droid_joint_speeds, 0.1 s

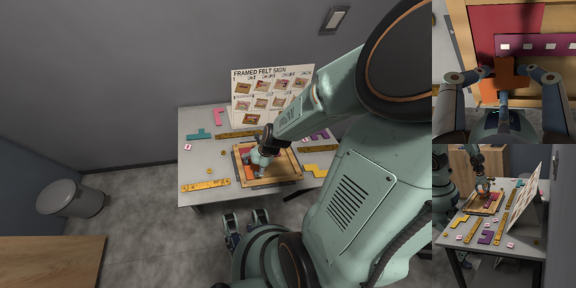R joints 5 11 140 13 16 104, 289 -13 36, 5 5 -100, -51 -86 -6, 55, tips 0 -35 146, 31 17 147, -31 18 147. Torso joints 203. Base. Camera 44 200 656, 52 -7 -85, -14 -99 0

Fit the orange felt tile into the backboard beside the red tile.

[0.01, -0.02, 0.05, 0.03, -0.02, -0.04, 0.62, 0.000, 0.000, 0.000, 0.000, 0.000, 0.000, 0.000, 0.000, 0.000, 0.000, 0.000, 0.000, 0.00]
